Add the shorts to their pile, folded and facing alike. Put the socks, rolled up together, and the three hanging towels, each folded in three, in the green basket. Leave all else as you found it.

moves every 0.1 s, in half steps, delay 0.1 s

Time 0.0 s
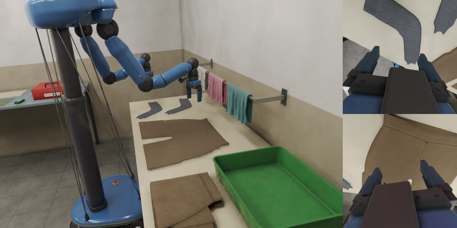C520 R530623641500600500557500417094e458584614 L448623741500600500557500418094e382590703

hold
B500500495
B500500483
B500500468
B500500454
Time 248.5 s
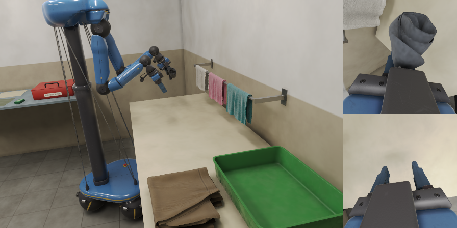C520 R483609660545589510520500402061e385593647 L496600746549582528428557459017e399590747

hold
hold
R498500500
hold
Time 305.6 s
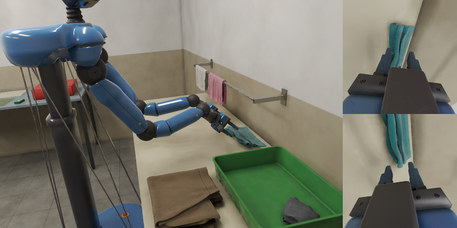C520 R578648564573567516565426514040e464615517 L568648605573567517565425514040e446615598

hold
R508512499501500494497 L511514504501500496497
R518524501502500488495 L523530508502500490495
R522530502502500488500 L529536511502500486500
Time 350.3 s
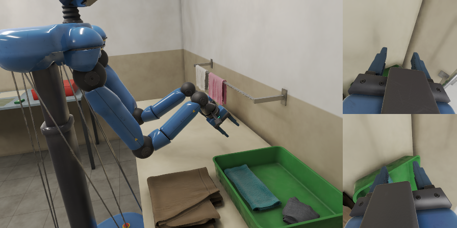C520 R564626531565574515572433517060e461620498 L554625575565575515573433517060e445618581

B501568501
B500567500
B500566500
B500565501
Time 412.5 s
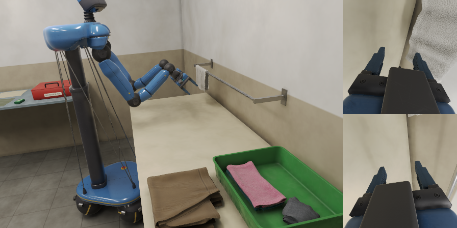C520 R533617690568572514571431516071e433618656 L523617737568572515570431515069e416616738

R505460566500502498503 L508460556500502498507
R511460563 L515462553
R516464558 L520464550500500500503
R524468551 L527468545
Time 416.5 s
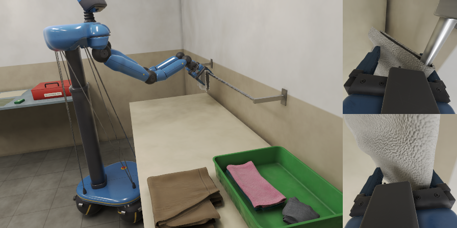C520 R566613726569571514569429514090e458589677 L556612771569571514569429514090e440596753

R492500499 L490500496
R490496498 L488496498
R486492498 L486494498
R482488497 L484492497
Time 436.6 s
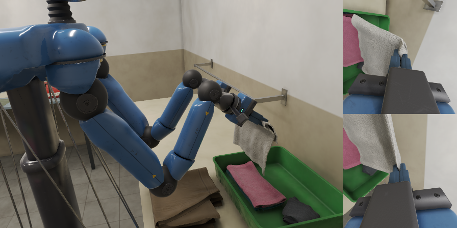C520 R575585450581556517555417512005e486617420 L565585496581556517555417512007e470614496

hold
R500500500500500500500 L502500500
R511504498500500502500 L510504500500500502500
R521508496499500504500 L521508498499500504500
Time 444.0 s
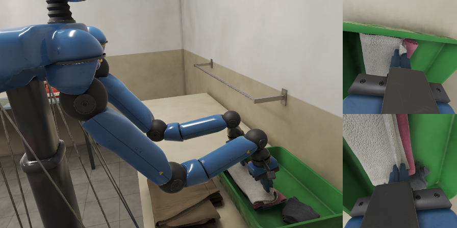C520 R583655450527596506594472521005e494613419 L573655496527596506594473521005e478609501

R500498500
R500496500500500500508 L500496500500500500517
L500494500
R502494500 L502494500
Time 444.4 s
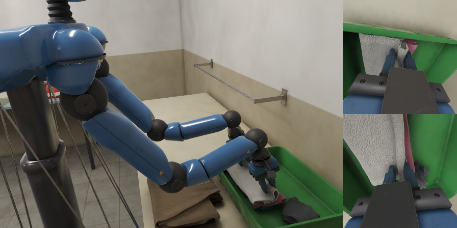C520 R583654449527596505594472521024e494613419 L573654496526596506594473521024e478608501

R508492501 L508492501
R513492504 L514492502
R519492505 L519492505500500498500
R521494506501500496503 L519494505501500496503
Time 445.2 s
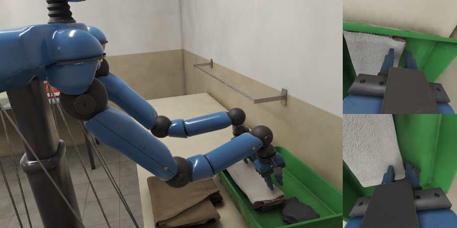C520 R591652451531595506592468521029e498609421 L580652498530595507593469520028e483604501

R512478502504500490500 L512476502502500488500
R508464503504500487509 L508464501502500486510
R502450500503500482500 L502452500503500484500
R494444499503500480513 L494444499505500483512
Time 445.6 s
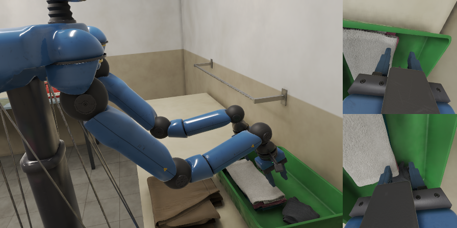C520 R593645451540591508589459520042e496611420 L582644498540591509589459520042e481606501

R484436497505500481500 L482436497505500481500
R472430495505500481513 L472430495506500479513
R471430493505500481500 L471432493504500478500
R473436493503500480513 L473436493503500480513
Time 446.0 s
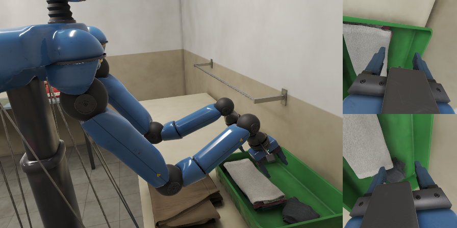C520 R588630451554583512581445518068e489616418 L577630497554584512582445518068e473612500

R475444494503500480500 L475442494505500481500
R475448494505500481513 L475446494505498481513
R474450496505500483500 L475450494505498483500
R474454496503500482500 L474456496505500485500
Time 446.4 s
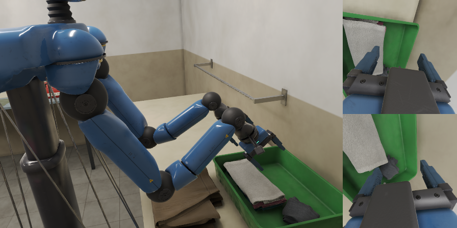C520 R582618449565574514573433516094e482619416 L572617496565574515573433516094e467616499

R484472497 L484474497502500490500
hold
R502500500
L502502500
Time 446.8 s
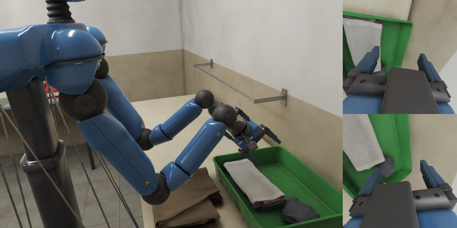C520 R580614449569571515569430516094e481620416 L569614496568571516569430516094e465617499

R499498494 L496498501
R489484470500500498500 L478484512500500498500
R479470444503500496500 L459468527501502496500
R475462431503500494500 L450462532501502496500
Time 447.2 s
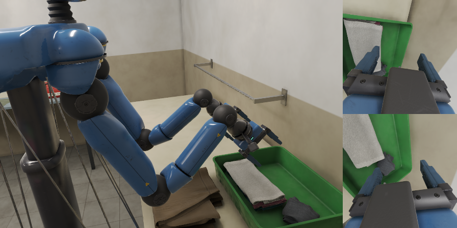C520 R578611442570570515568429515094e479621413 L565611499569570515569429515094e462619500

R476464429 L447464534501500496500
R478464429501502496500 L449464534503500496500
R479464431 L449466534503500496500
R477464431500500498500 L452464532
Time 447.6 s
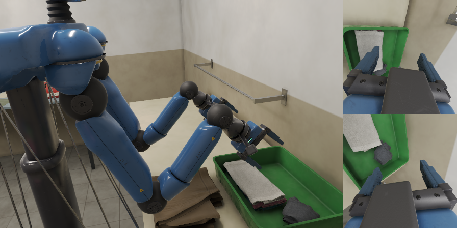C520 R573603427572568516566427514094e478622408 L554603506572568516566427514094e457621503

R479466435501500496500 L454466531500500498500
R487480459 L470478519500500498500
hold
R500500500
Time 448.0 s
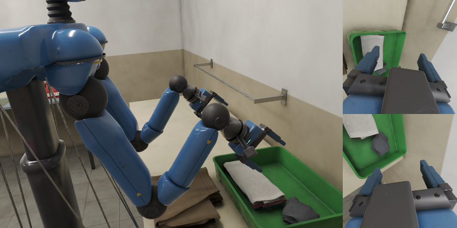C520 R570598418573567516565425514094e478622404 L547598510573567516565426514094e456622504

hold
hold
R500498500
L498498502
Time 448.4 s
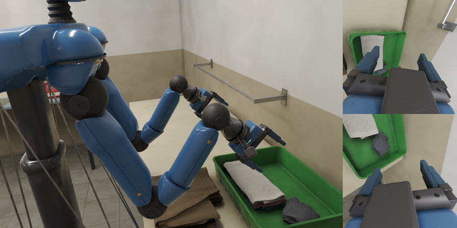C520 R570598418573567516565425514094e478622404 L547598510572567516566426514094e456622504

L498496502
hold
hold
hold
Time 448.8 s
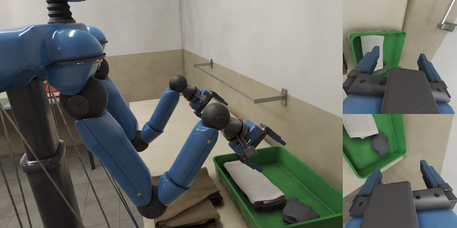C520 R570598418573567516565425514094e478622404 L547598510572567516566426514094e456622504

hold
hold
hold
hold
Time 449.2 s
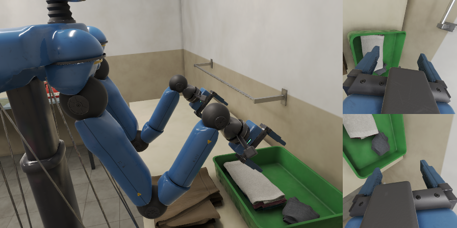C520 R570598418573567516565425514094e478622404 L547598510572567516566426514094e456622504

hold
hold
hold
hold
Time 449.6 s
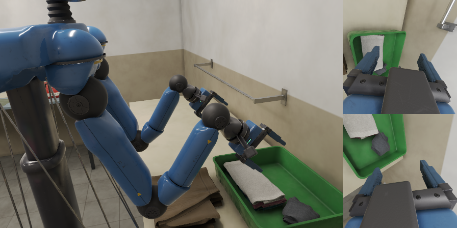C520 R570598418573567516565425514094e478622404 L547598510572567516566426514094e456622504

done
